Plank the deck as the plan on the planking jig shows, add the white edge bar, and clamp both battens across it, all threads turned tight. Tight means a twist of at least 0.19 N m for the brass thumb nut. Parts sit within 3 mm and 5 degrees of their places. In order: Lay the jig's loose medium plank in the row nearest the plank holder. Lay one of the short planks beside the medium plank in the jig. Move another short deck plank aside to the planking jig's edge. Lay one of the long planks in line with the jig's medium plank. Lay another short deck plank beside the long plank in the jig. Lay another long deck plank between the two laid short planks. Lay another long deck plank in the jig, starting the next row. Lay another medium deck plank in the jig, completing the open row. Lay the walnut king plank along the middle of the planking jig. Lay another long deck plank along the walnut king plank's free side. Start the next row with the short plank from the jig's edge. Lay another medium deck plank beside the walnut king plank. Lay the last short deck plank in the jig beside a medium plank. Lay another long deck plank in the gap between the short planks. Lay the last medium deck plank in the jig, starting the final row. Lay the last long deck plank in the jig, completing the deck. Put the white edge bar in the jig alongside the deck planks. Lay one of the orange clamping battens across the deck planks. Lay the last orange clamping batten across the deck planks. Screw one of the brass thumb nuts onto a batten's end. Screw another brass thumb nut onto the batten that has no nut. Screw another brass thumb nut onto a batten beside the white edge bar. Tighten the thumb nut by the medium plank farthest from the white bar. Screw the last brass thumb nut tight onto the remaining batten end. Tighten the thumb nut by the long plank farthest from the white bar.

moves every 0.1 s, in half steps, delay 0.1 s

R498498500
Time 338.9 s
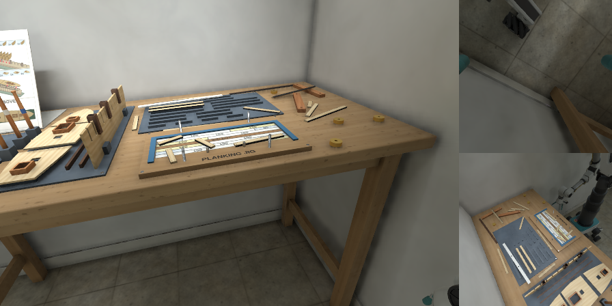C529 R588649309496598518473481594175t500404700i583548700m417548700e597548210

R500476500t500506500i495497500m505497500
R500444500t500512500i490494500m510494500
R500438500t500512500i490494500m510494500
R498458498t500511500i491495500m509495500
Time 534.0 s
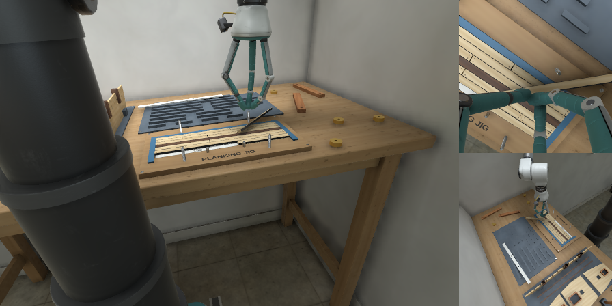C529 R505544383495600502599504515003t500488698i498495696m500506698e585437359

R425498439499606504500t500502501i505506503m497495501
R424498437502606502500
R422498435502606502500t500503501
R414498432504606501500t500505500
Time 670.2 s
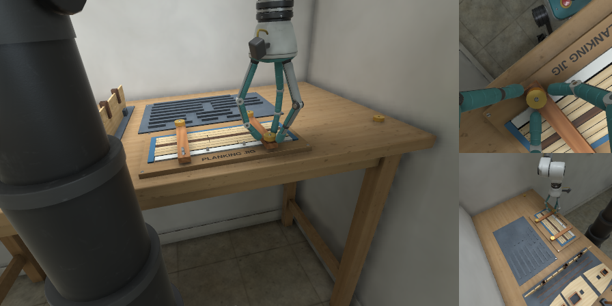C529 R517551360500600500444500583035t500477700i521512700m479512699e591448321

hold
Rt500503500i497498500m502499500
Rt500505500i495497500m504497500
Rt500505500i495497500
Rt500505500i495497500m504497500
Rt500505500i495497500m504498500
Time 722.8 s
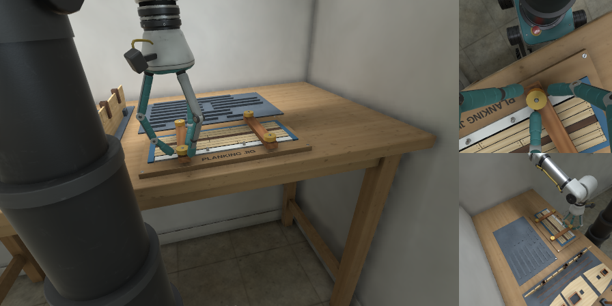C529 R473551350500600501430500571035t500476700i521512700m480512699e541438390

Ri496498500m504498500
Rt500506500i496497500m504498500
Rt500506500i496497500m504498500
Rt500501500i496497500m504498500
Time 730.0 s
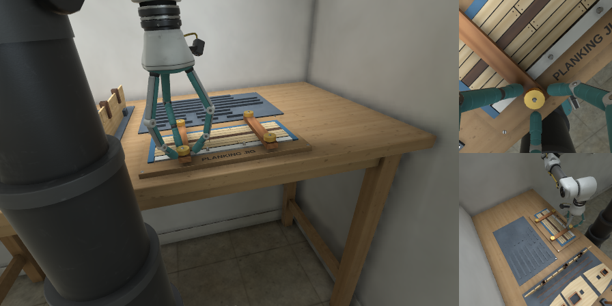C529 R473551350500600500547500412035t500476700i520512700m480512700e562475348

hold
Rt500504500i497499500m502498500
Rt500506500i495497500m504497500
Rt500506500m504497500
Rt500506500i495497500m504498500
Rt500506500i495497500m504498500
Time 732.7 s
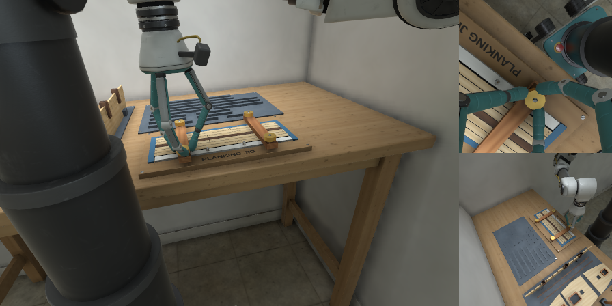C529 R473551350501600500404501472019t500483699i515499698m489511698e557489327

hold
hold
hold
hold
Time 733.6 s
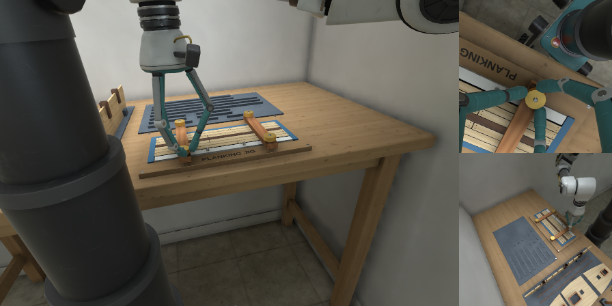C529 R473551350500600500401500483024t500481700i518498699m489513699e557490325

R500498498500494500500t500497500i501502500m497500500
R500500498500458500500t500495500i504508500m493501500
R498500498500418500500i503510501m493500501
R498500500500390500500t500498500i502509501m495499501
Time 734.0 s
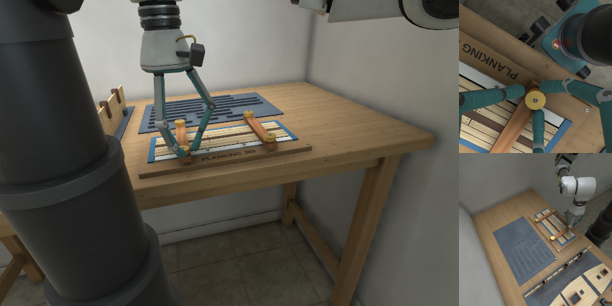C529 R473551350500600500407500462033t500476699i521506699m482514699e559488327

R498498500500380500500i500505501
R498498500500378500500e520458563
R498498498500384500500i500501500m500499500
R498498498500418500500i500501500
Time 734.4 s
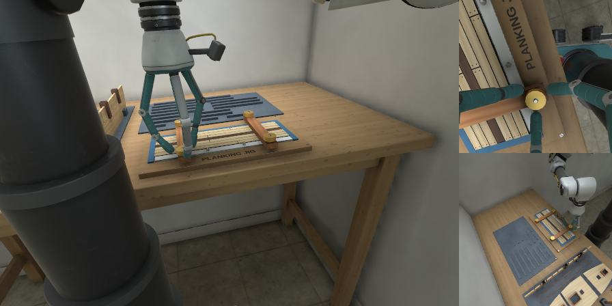C529 R473551350500600500456500410035t500476699i521511700m480512700e561481338

hold
hold
hold
hold
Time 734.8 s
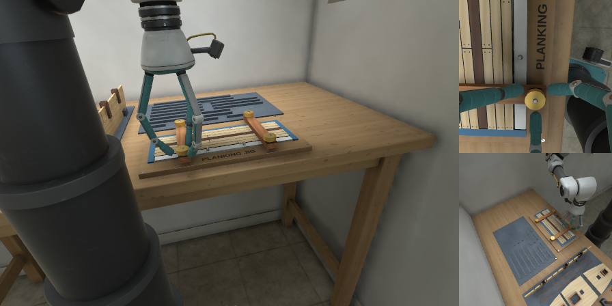C529 R473551350500600500473500404035t500476699i521512700m480512700e562480341

Rt500503500i497499500m503498500
Rt500505500i495498500m504497500
Rt500505500m504497500
Rt500505500i496497500m505497500
Rt500505500i496497500m505498500
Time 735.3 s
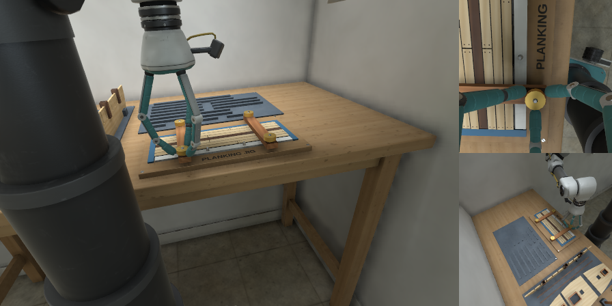C529 R473551350500600500473500404025t500481699i516510700m483509700e562480341

Rt500505500i496497500m501500500
Rt500504499i495497498m506497498
Rt500510496i487492494m514491494
R498500498500504500500t500512495i484491493m517490493
R496498497500522500500
R495498495500544500500
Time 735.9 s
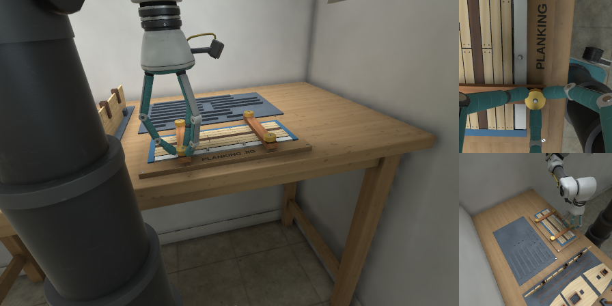C529 R473551350500600500471500404020t500484699i514508699m486509699e562480340

R493498493500560498500
R493498493500568498500i485493494m513489494
R491498493500570500500t500514495i481494493m513487494
R491498495500570500500t500517494i477496492m512484493
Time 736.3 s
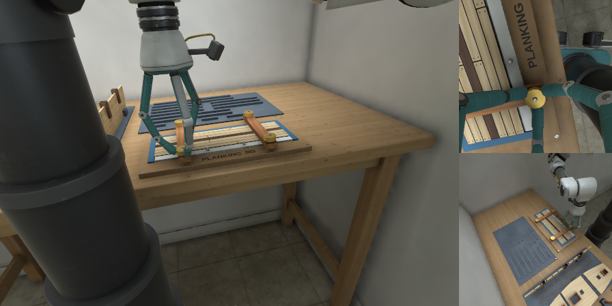C529 R473551350500600500440500420020t500483699i516504699m490510698e560484335

R493498495500568500500t500518494i474497491m512482493
R493498495500568500500t500519494i473499491m510481494
R493498495500570500500i471500491m511485494e494514467
R492498499500566500500i474502492m513483493e494514469
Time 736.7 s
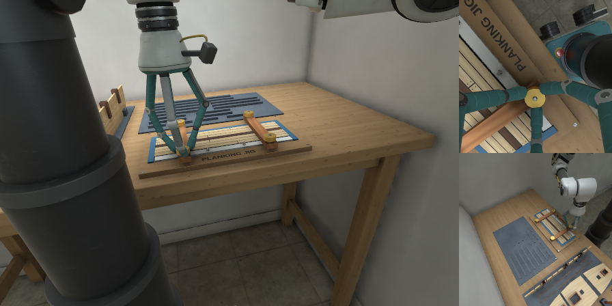C529 R473551350501600500413500451019t500482699i516501698m489508699e558488329

R492498501500548500500i475504493m513481493e497510477
Ri474506493m512478492
Ri473508493m510476492
hold
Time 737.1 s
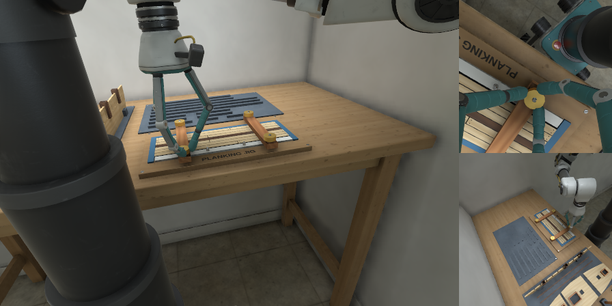C529 R473551350501600500403501474019t500483699i516500698m490511699e557490326

Rt501518494m511475492
Rt501514496i482500495m512487495
R496498499t500505499i493502499m503494499
R502498498t500499500i500501500m499500500
R504498499t500499500i500502500m498500500
R502498498t500498500i501502500m497500500
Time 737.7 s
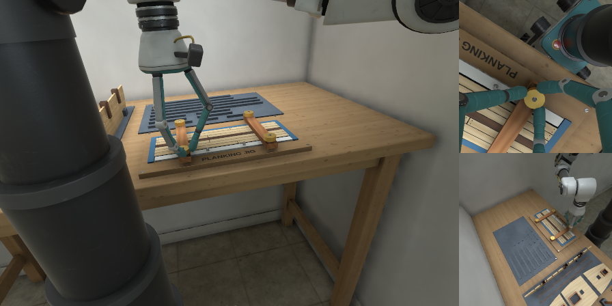C529 R473551350500600500403500475022t500481699i517499699m489512699e557489326

Rt500498500i501502500m498500500
Rt500495500i505506500m493501500
Ri504508500m491501500
Rt500497500i503508500m493500500
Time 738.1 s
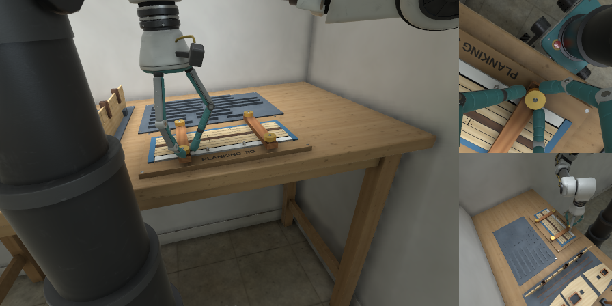C529 R473551350500600500403500475031t500477699i520504699m484513699e558489326

Ri501506501
hold
hold
R497480504500496500500i499501500
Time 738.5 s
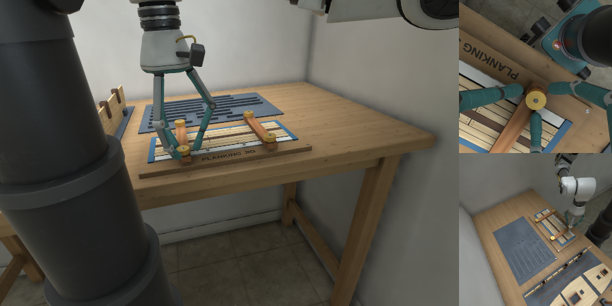C529 R473551350500600500403500475037t500475699i522512700m479513699e558489326

R494466513500488500500
R489466537500458500500e504478561
R484480558500424500500e505458598
R483490568500400500500e506448606
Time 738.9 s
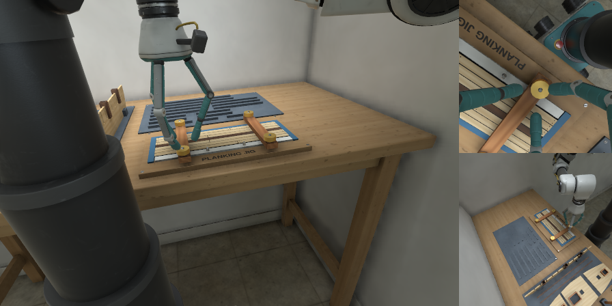C529 R472547355500600500411500454037t500475699i522512700m479513699e557486335

R485496567500392500500e503450593
R486496559500390500500
R485498554500388500500
R485498554500388500500
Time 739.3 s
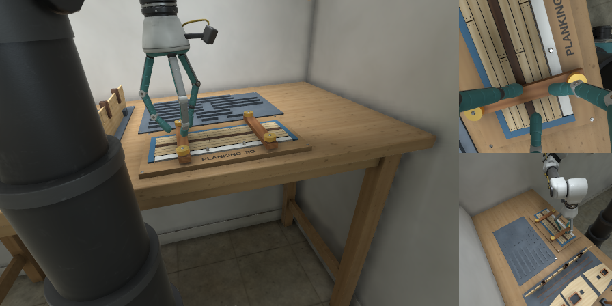C529 R469546367500600500458500409037t500475699i522512700m479513699e556478351

R486498555500388500500
R486498555500388500500
R486498557500388500500
R483500562500390500500
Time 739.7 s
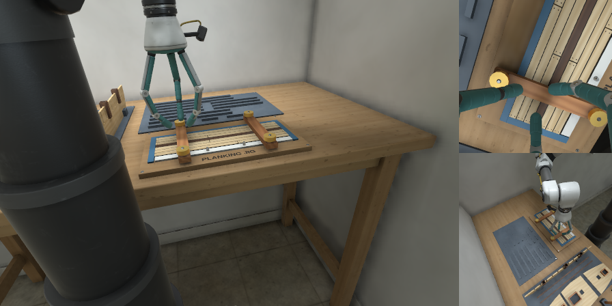C529 R467546377500600500525500403037t500475699i522512700m479513699e554471362

R483506566500394502500
R487520551500418500500
R492530531500446500500
R497526510500472500500
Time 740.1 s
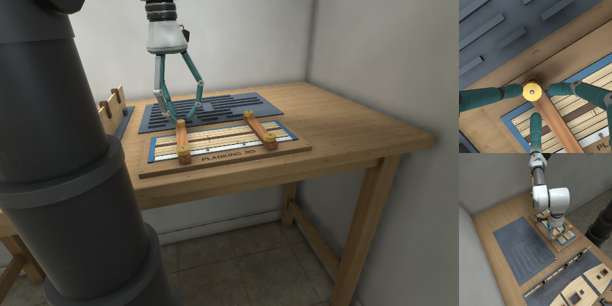C529 R465549387500600500571499429037t500475699i522512700m479513699e551466369

hold
R498504498
R498500498
hold
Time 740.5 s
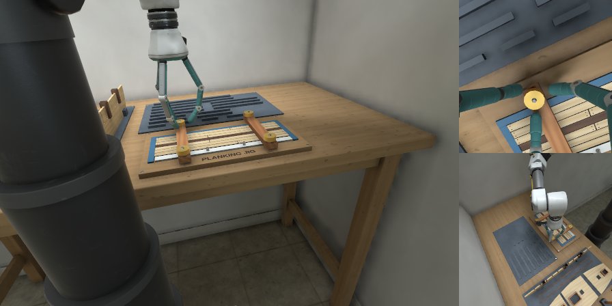C529 R465551387500600500574500433037t500475699i522512700m479513699e551466369

Rt500502500i497499500m501499500
Rt500505500i496497500m503497500
Ri496497500
Rt500505500i496497500m503498500
Rt500505500i495498500m504498500
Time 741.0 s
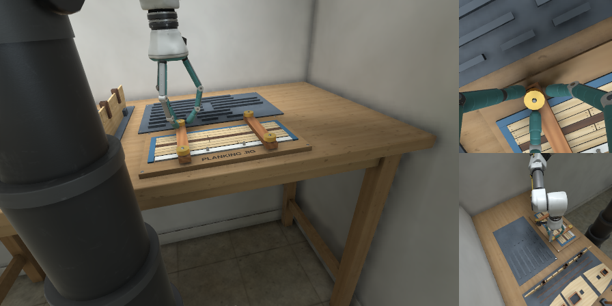C529 R465551387500600500574500433028t500480699i517510700m481510699e551467369

Rt500501500i495498500
Rt500499500i495498500m504498500
Rt500503499i497498499m502499499
Rt500511497i490494496m509495497
Rt500514496i486492494m513492495
hold
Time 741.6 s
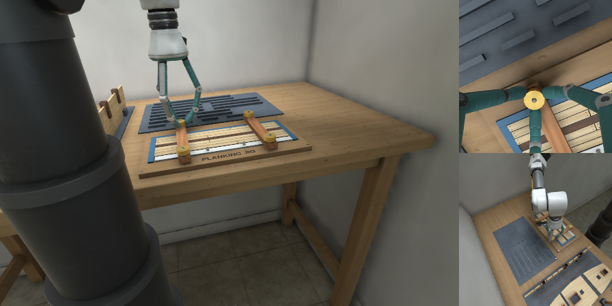C529 R465551387500600500574500433020t500483699i513508699m485509699e551467369

R498498498500504500500
R498498498500512500500
R498498498500534500500
R498498498500558500500
R498498498500574500500t500513496i484491494m513490495
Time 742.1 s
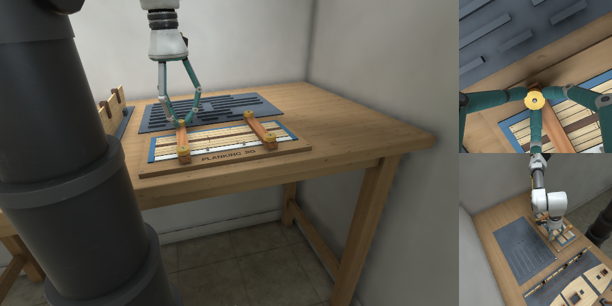C529 R465551387500600500565500424020t500483699i514507699m486510699e551468367

R500498498500578498500t500515495i481491492m514487494
R498498498500578498500t500516494i478493492m515485493
R497498495502578500500t500511496i485499495m509487495
R495498493502580500500t500512496i483500495m510484494
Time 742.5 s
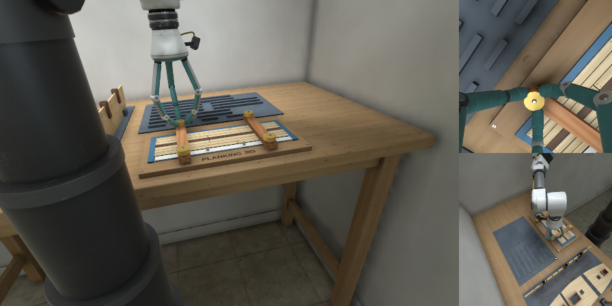C529 R465552387500600500524500403018t500484699i514502699m488512699e550473363

R495496491500580500500t500513496i479501494m510480494
R493496491500580500500t500515495i477502493m511479493
R491496491500580500500i476503493m511478493
R489496490500580500500i476504493m511477493
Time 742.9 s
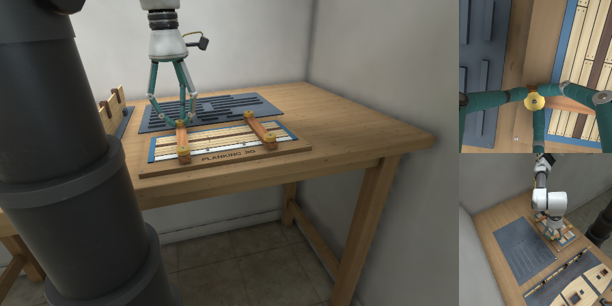C529 R465551387500600500476500403018t500484699i514501698m488511698e549477359

R487496492500580500500i476506493m510477492
R487496494500580500500
R486496496500580500500
R486496498500580500500e489522478
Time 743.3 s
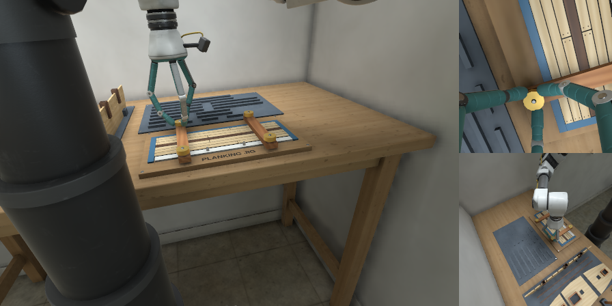C529 R465551386500600500433500425019t500483699i514500698m487510698e547482355

R488496500500580500500
R488496500500580500500
R489496507502576500500i479504494
R493498507502554500500i491494496m508479493
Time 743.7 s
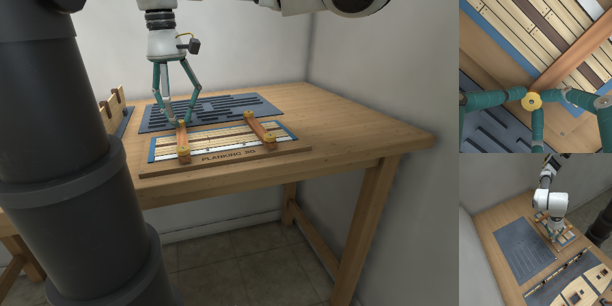C529 R464551386501600499406501465018t500480699i500513696m490510698e544486351

R495498503i496484496m505480495
Ri502486498m508487495
hold
Rm509490496
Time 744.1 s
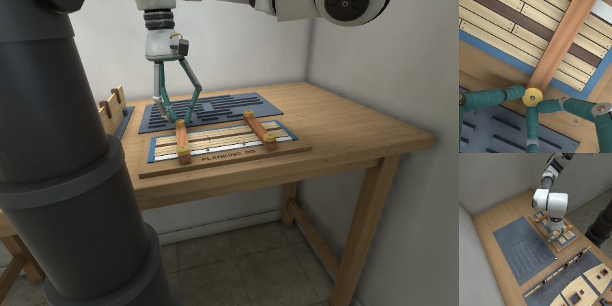C529 R463551387501600500402501482017t500480700i496510694m487503697e543488350

Rt500515496i501490499m507492497
R503498496t500505499i500497500m502497499
R508498497t500499500i501500500m499500500
Rt500499500i501501500m499500500
R508498497t500498500i502500500m499500500
